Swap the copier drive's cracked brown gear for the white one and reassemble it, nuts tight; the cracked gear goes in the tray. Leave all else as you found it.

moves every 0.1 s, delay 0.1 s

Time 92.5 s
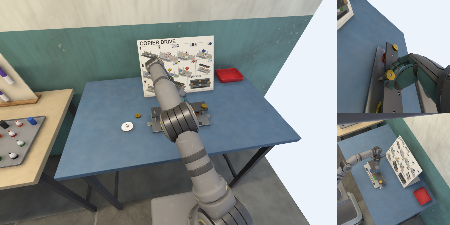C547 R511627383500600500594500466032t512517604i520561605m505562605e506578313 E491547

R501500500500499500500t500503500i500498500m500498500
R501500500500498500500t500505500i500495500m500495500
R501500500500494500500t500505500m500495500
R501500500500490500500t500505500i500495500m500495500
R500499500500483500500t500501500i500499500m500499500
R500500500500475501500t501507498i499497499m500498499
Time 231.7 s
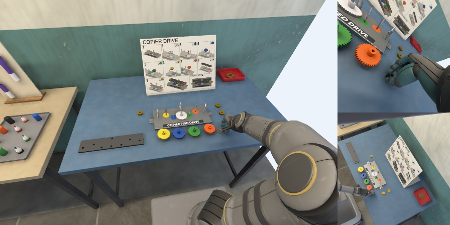C547 R564642356503600504511496599010t513526605i520549606m505549606e548551265 E491547

Rt501510496i499496498
R500499500t501510497i499495499m500495498
hold
Rt500508498
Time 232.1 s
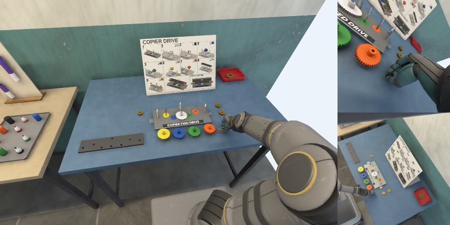C547 R564641355503600504511496599007t514528604i520549605m505548605e548551265 E491547

Ri499494498m500495498
R500500501
R500494501
R500483501
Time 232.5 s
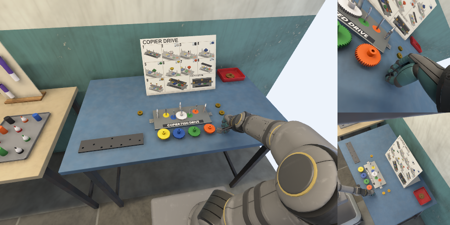C547 R564641355503600504511496599007t514528604i520548605m505547605e548551265 E491547

R496468503500502500500e494500482
R489454505500506500500
R476452511500511500500
R461460517500515500500t499509497i499495498
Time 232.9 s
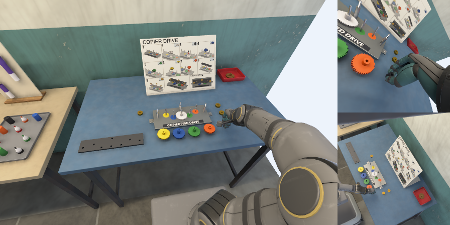C547 R562631356503600504514496599007t514528604i520548605m505547605e546551261 E491547

R447475523500517500500
R438488527500519500500
R435496529500520501500
R434499529501520501500
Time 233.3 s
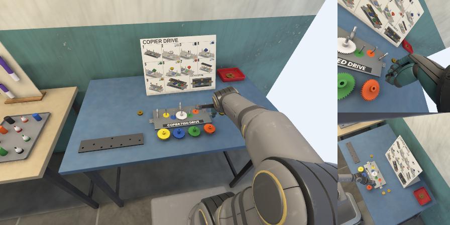C547 R546622363505600503533496594007t514528604i520548605m505547605e537550262 E491547

R435501529501519501500
R436502527501518501500
R444504524500515501500
R456506519500511500500
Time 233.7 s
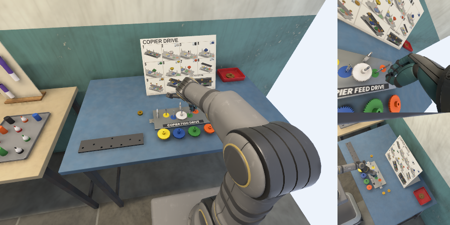C547 R525622373505600502552496585007t514528604i520548605m505547605e532550275 E491547

R471506513
R485504507501503500500
hold
hold
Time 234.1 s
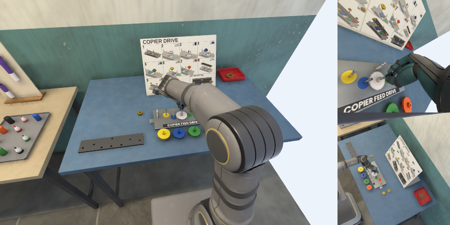C547 R515624377505600502559495581007t514528604i520548605m505547605e527552284 E491547

hold
R501500500
R501501500
R501502500501500501500
R501504500
R501505500
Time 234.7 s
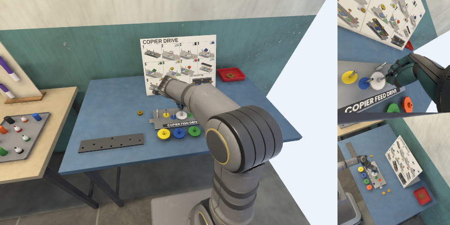C547 R515625377505600503559495581007t514528604i520548605m505547605e527552284 E491547

R501506500t498509497i500496498
R500506501
R500507501
R500507501
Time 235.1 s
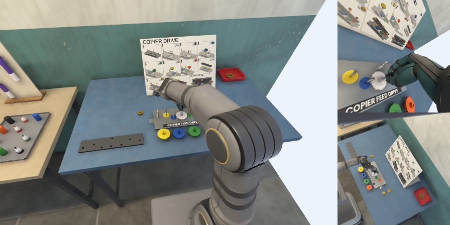C547 R515626377504600503559495580007t513528604i520547605m505547605e527552284 E491547

R501507500
R500507500
R500506500t500505498i499499500m500496498
R500507500t500505499
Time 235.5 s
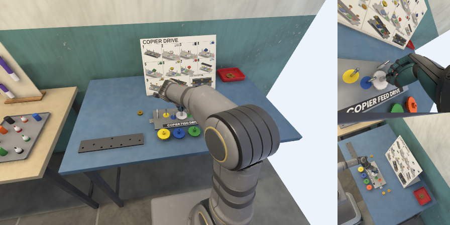C547 R515629377504600504559495580007t512528604i521547604m505548605e527552285 E491547

R500507500
R500507500
R500506500
R500506500
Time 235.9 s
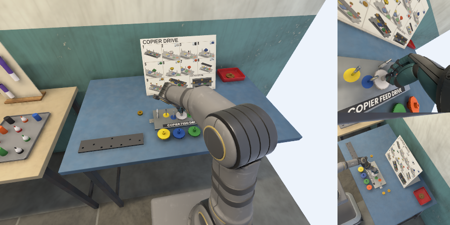C547 R515631377504600503559495580008t513528604i520548605m505548605e527553286 E491547

R500505500t500507498i499496499m499495498
Rt500508498m499494498
R500502501t501509497
Ri499496498
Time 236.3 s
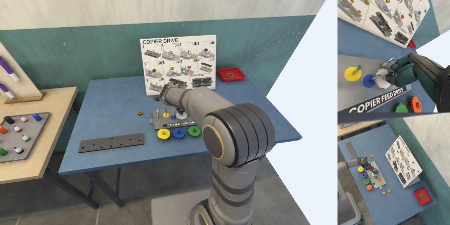C547 R515633377504600503559495581007t513529604i520548605m505548605e526553287 E491547

Ri499495498m500494497
hold
hold
R500500500500498500500t500504499i500498500m500497499
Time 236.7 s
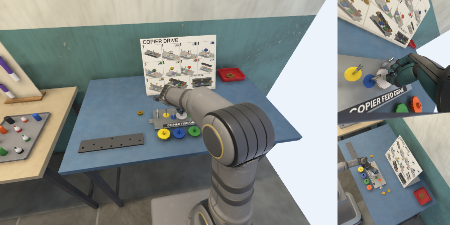C547 R515633377504600503559495580007t513529604i520548605m505547605e526553287 E491547

R500500500500496500500t500501500i500501500m500500501
Rt500499500m500501500
Rt500498500i500502500m500502500
R501499500t500498500i500502500m500502500
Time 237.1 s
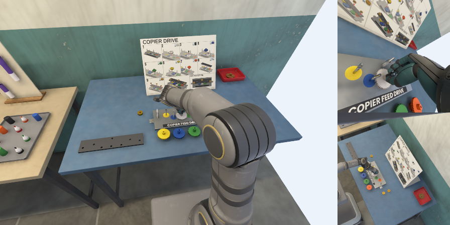C547 R515633377504600504557495582009t513528604i520549605m504549606e527553286 E491547

R501496500t500497500i500503500m500503500
R501487500t500492500i500509500m500511499
R500476500500497500500t500491500i500511500m500512499
R500466499500486500500
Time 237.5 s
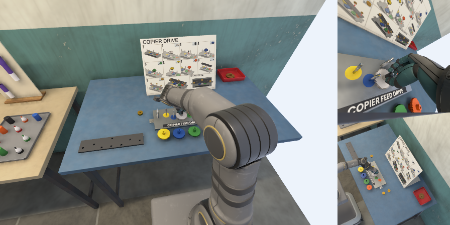C547 R515632377504600504556495583017t513524604i520553605m504553606e527552286 E491547

R500462495499473500500m501504500
R499471485499463500500
R497485475500458500500
R496500466500457499500
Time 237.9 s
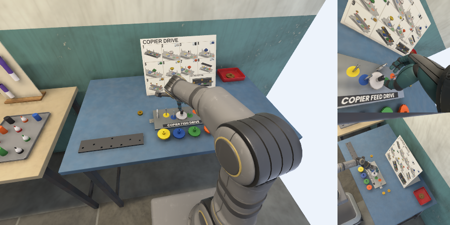C547 R515621375503600504536496593032t513517604i520562605m505562605e530550277 E491547

R495509460500459499500
R494516454500470499500
R493520451500482500500
R494521457
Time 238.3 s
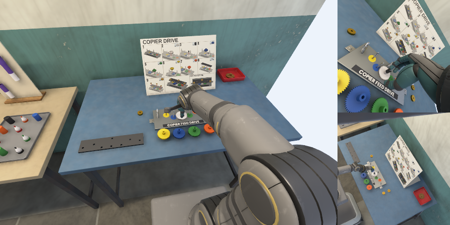C547 R513622363502600505491495599033t513517604i520562605m505562605e535549263 E491547

R495519468499498500500
R498513482
hold
hold
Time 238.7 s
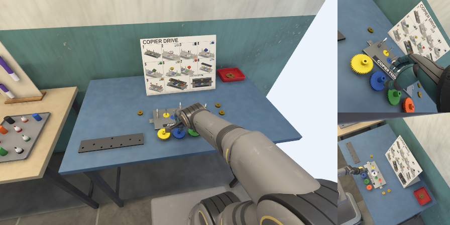C547 R511629351501600505485495599033t513517604i520562605m505562605e537551254 E491547

hold
hold
R500508501t500504500i500495500m500495500
R499515501
R499520501t500504500m500495500
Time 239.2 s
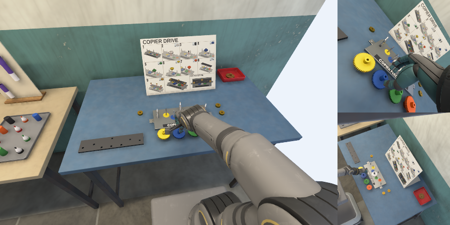C547 R511629350502600505485496599031t513517604i520561605m505561605e537551254 E491547

R500518501t500503500i500495500m500495500
R500513501t500503500i500495500m500495500
R501508501t500503500i500495500m500495500
Rt500503500i500495500m500495500
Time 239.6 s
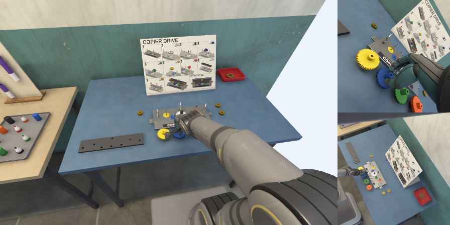C547 R511635350502600505485496599020t513522604i520555605m505555605e535550257 E491547

Rt500503500i500495500m500495500
Rt499503500i500495500m500495500
Rt499504500
hold
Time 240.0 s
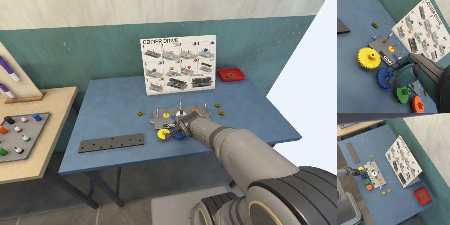C547 R511636350502600505485496599012t513525604i520549605m505549605e535550258 E491547

R500498501t500503499i499499499m500498499
R500490501t501507498i499497499m500497498
R500478502t501510497i499495498m499495497
R500463505
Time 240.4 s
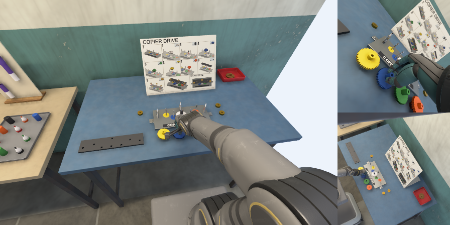C547 R511636350502600505485496599009t513526604i520548605m506548605e535550258 E491547

R498453511t501510497i499495498m499494498
R495455526
R491465541
R489480553
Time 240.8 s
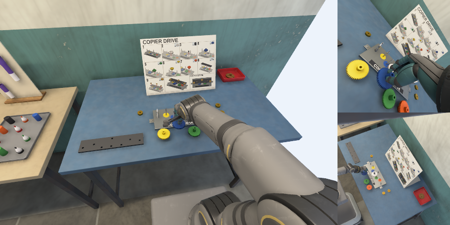C547 R510622353501600505485495599007t513527604i520547605m505547605e537550255 E491547

R488492557
R491502548
R493507536
R496506520
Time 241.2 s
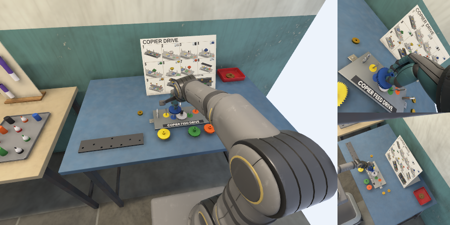C547 R506618372502600504485496599007t514527604i520547605m504547605e533549270 E491547

hold
R500501503t499509498
hold
hold
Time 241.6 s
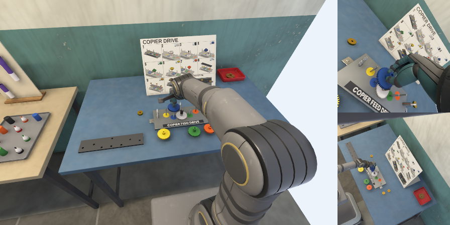C547 R505619375502600504485496599007t514527604i520547605m504547605e531550275 E491547

hold
hold
R501501501500500499500
R501503502
R500505502499500499500
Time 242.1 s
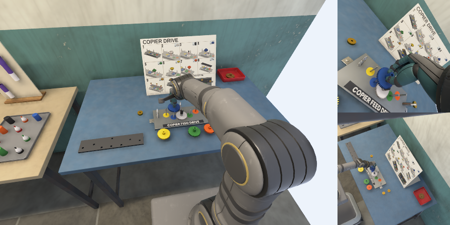C547 R506620375502600505485496599007t513527604i520547605m504547605e531550276 E491547

R500506501
R500507500t498509497
R501507500
R501507500
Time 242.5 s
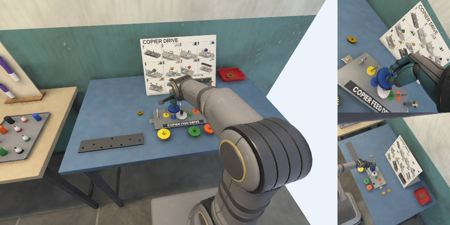C547 R505622375503600504485497599007t513527604i520547605m504547605e531550277 E491547

R501507501t499507497i499497499m501496498
R500507501t499506498m501497498
R500507501
R500507500
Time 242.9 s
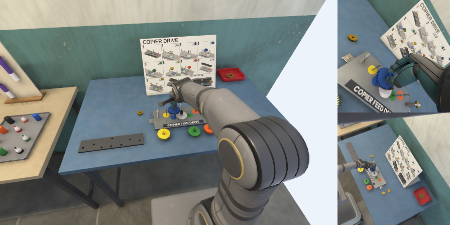C547 R505624376503600504485497599008t512527604i520547605m506547605e531550278 E491547

R501507500
R501507500
R501507500
R500507500
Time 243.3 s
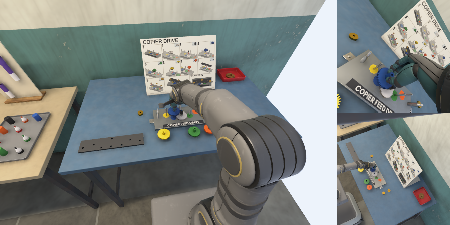C547 R506626375503600504485497599008t512527604i520547605m506547605e530550278 E491547

R500507500
R500507501
R501507501
R501507501
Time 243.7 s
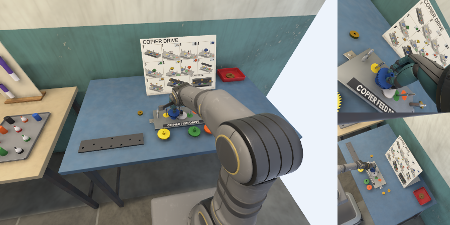C547 R505629375503600504485497599008t512527604i520547605m506547605e530550279 E491547

R501507500
R500507500
R500507500
R500507500t500507498
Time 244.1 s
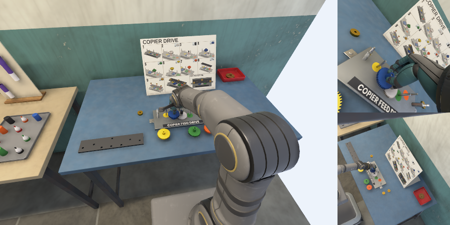C547 R505631375503600504485497599008t512527604i520547605m506547605e530551280 E491547

R501506500
R501504501
hold
R501501501
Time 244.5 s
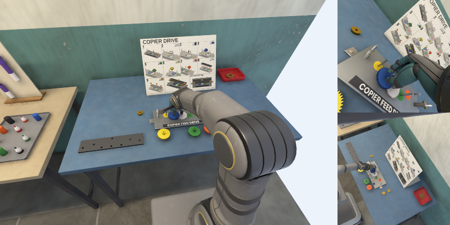C547 R506633375503600504485497599008t512527604i520547605m506547605e529551281 E491547

hold
R500500500t501508497m499496498
hold
hold
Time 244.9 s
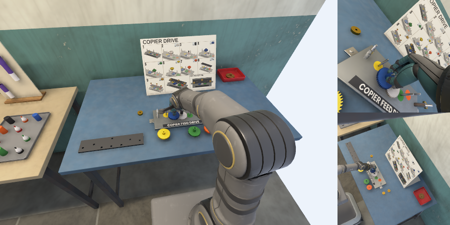C547 R506633376503600504485497599007t513527604i520547605m505547605e529551281 E491547

R501500500500498500500t500506499m500497499
R501500501500496500500t500502500i500499500m500499500
Rt500499500i500501500m500501500
Rt500499500i500501500m500502500
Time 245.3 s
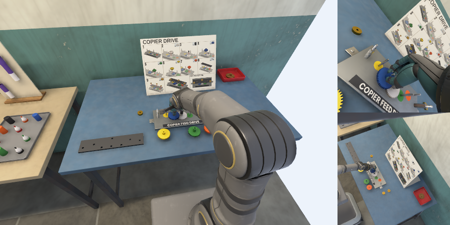C547 R505633376503600504482497598008t513527604i520547605m505547605e529551281 E491547

R500499500t500498500i500502500m500502500
R500497500t500498500i500503500m500503500
R500488500t500494500i500508500m500507500
R501478500t500490500i500512500m500512500
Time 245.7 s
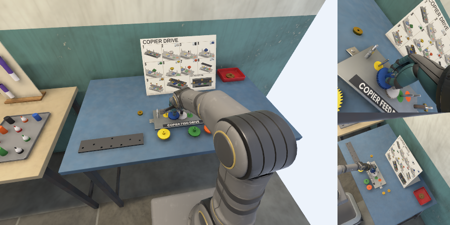C547 R505633375503600504481497598013t513524604i520550605m505550605e530551281 E491547

R502464499t500493500i500511500
R506457495
R517466484500501500500
R530484471
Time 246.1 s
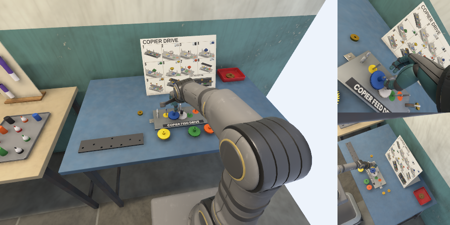C547 R506622375503600504481496598032t513517604i520562605m505561605e531550277 E491547

R540503462501502501500
R543514459
R541519461500502501500e517503462
R538521464
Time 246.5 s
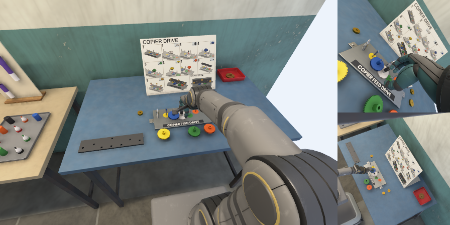C547 R517621365502600505483495598033t513516604i520562605m505562605e535549264 E491547

R530520471
R521518480500501500500
R512512489
hold
